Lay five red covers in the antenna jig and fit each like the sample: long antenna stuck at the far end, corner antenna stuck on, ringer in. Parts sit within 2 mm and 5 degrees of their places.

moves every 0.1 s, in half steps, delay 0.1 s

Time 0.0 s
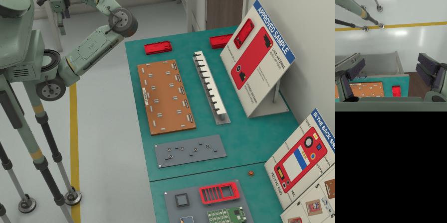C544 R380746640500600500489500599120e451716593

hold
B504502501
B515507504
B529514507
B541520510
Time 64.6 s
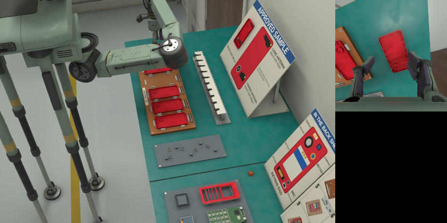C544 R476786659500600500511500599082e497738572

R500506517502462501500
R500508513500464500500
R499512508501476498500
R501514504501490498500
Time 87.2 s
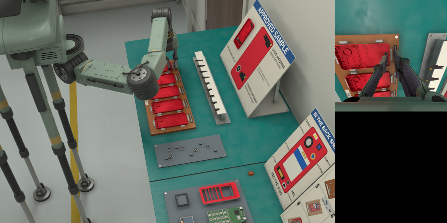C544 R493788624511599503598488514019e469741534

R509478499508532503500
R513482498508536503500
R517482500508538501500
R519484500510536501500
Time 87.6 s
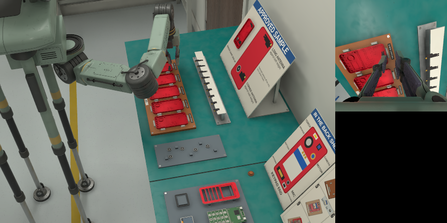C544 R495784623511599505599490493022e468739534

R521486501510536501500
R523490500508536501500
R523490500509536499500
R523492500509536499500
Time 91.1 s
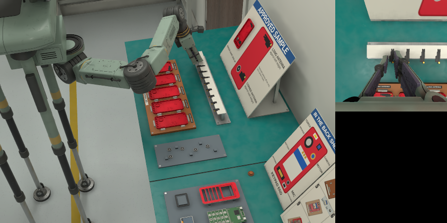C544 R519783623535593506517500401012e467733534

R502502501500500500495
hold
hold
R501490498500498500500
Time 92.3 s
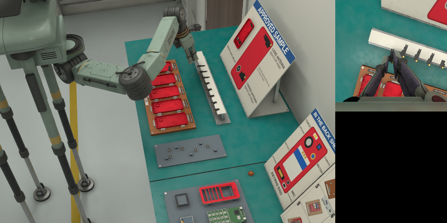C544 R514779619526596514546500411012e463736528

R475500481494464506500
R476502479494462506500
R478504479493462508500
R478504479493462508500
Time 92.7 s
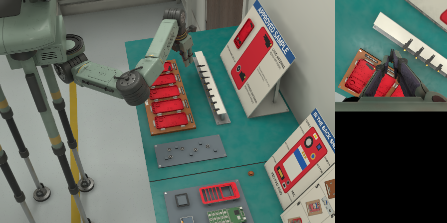C544 R509779614516597516571500429012e461738524

R477504481494464506500
R475504481492464504500
R478506479492464504500
R478506479492462506500
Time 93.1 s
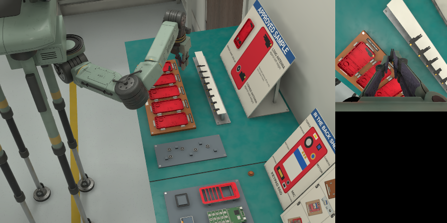C544 R504780610508599514587500451012e460741522

R478508479490462505500
R478508479490462503500
R477510481491464501500
R479510482491464501500e490488492
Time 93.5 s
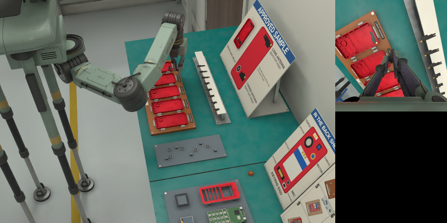C544 R499782606502600509597500477012e459742521

R481512483491464501500e487476493
R481516483491462501500
R483520483491464501500
R491522490494474500500
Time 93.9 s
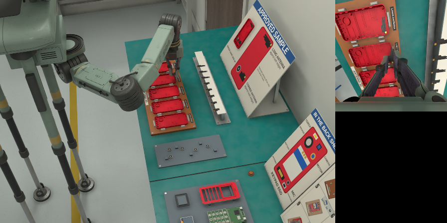C544 R495784602500600504600500501012e456740519

R497518497496486499500
R498512499
hold
R500500500
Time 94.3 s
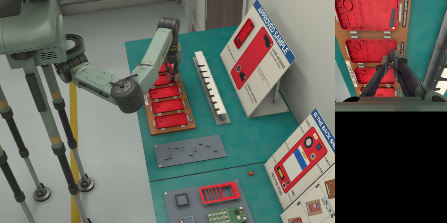C544 R493788600500600500598500517012e457741519

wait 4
R500502500
R502504501
R504504501
R504502501
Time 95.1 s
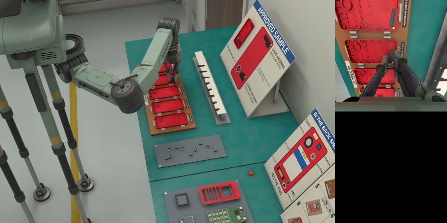C544 R493789600500600500599500517012e457742519

hold
hold
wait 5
R500500500500500500510
R500500500500500500507
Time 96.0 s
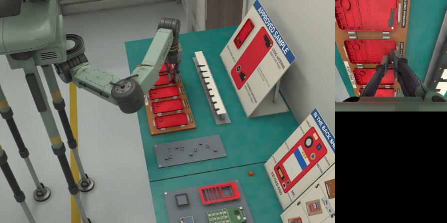C544 R494789601500600500599500517012e457742519

hold
hold
hold
hold
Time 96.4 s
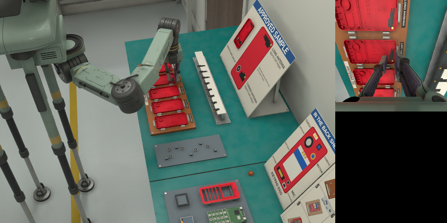C544 R494789601500600500599500517019e457742519

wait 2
R507496505502500494500
R512494508502500488500
R513498511502500484500
R513502511503500484500
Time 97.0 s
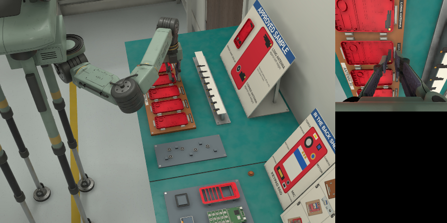C544 R495788601504600501598496517019e457741519

R508508507
R504512501501500496500
R500512500
R500508500
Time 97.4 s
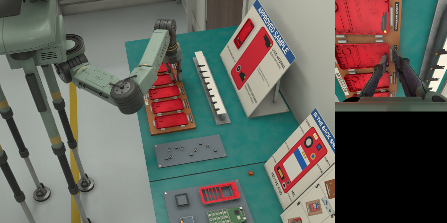C544 R497790603511599502598488517019e456742519

hold
hold
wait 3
R500498500
R500494500
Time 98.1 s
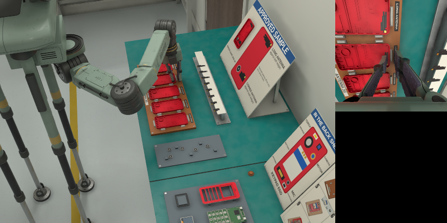C544 R497790603512599502598488517019e456742518

R500486500502506501500
R502480501502514501503
R506478502506524502500
R509476505508532503500
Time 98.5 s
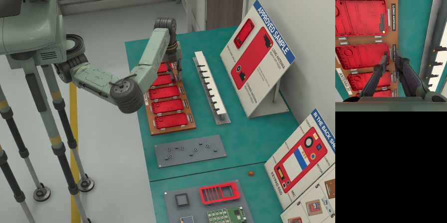C544 R497788603511599503599488512019e456741519

R513480505508536503500
R516484508509536503500
R518486509510538501500
R518486509508536501500
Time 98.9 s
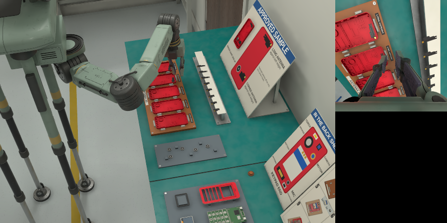C544 R500783604510599506598491483022e456739519

R520486509508536501500
R522490510509536499500
R522492510509536499500
R522492510510536497500
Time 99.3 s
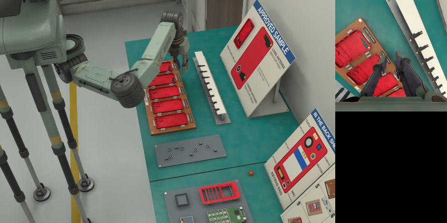C544 R504781606512599509590493457022e457737521

R523492508510536497500
R523494508510536497500
R522494510510536497500
R524494511508536494500
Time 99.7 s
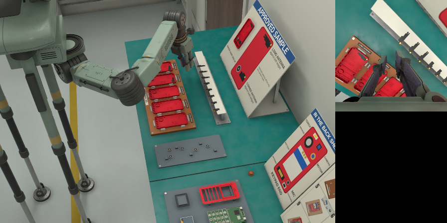C544 R509779608517598512575495434022e457735522

R524496511508536494500
R522496510508534494500
R524496509506536494500
R524498509506536494500
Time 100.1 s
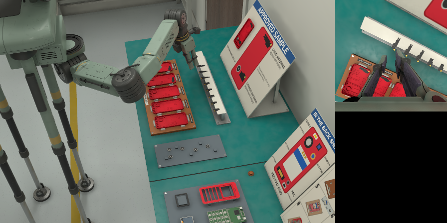C544 R514778610524596512555497417022e458733523

R524500509506536494500
R522502510506534494500
R522504510505534491500
R519508507505534491500
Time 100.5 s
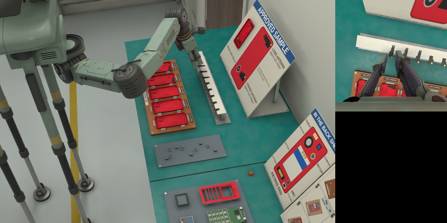C544 R519778612531595510532499405022e460731526

R511512504504524495500
R506514502
R500510500501502498500
R500504500
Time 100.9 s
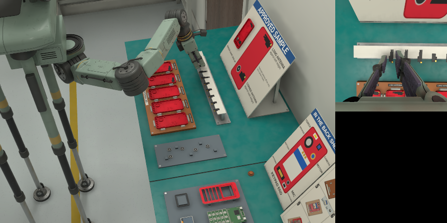C544 R521781613535593507518500402022e461730528

hold
hold
hold
R500506500
R500510500
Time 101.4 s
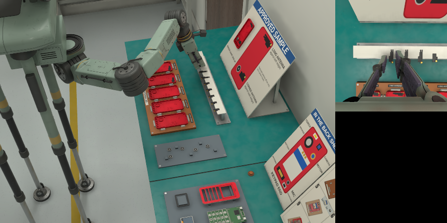C544 R521781613536593507518501402022e461730527

R499512502
R497510501
hold
R501504498
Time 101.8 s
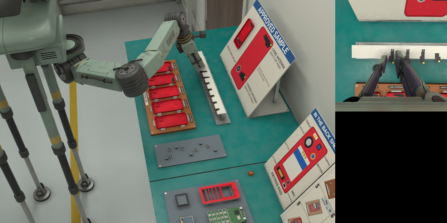C544 R521783613536593507518501402022e461731527

hold
R501504498497500501487
hold
hold
hold
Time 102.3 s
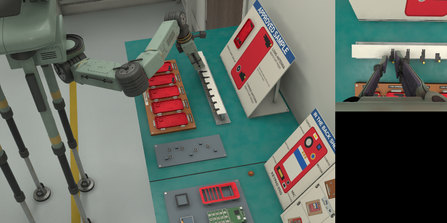C544 R521783613535593507518500402015e461731528

R502502501
R502502501500502500495
hold
R501502498500500500500
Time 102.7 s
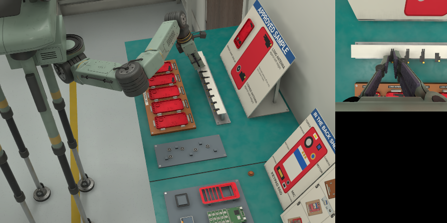C544 R521783613535593506517500401012e461731528

hold
hold
R502502501
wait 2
R500490500500496500500
R497480497499490502500
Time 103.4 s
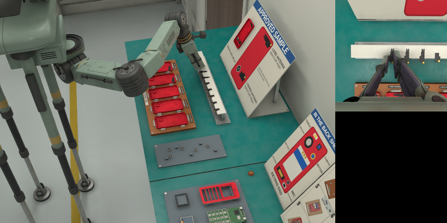C544 R521783613535593506517500402012e461731528

R490478486498480506500e490506486
R485486478497470508500e484518473
R480494472499464508500
R478496473497462508500
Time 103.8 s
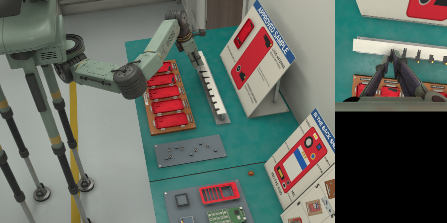C544 R519780611531594510531500405012e459732525

R478498471495462509500
R478500471495462509500
R478502471495464509500
R478502471495464507500
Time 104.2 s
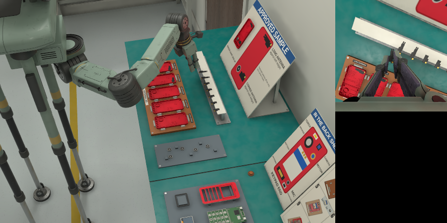C544 R515779605522596515556500417012e455736519

R478502471494464506500
R478504471493462508500
R478504471493462508500
R480504472492464506500
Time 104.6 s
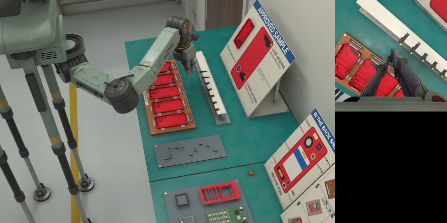C544 R510780598513598516576500435012e452739516

R478506471492464504500
R478506471492464504500
R478506471492462504500
R480506472490462503500
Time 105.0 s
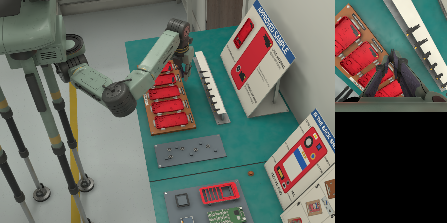C544 R505781592506599513591500458012e450741513

R481508470490462503500
R481508470490462503500
R480510472490464503500e484484492
R480512472491464501500e478476490
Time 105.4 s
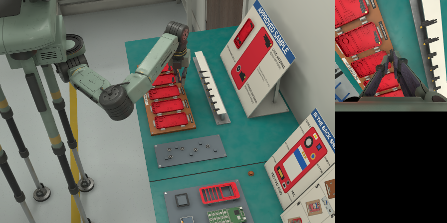C544 R501782586501600508599500485012e447742511

R482516474491464501500e481488489
R485520478492464499500e488506492
R490522486494474500500
R496520494496486501500
